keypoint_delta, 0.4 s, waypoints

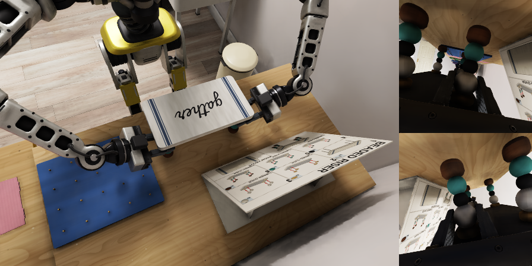R -25 640 246, 85 38 36, -40 1 92, 34. L 187 640 338, -85 38 -37, 39 -1 -92, 34. Base. Camera 740, 10 91 40, 99 -11 0

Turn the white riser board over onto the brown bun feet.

R500524499495502513503498495 L502525498493500513502496495
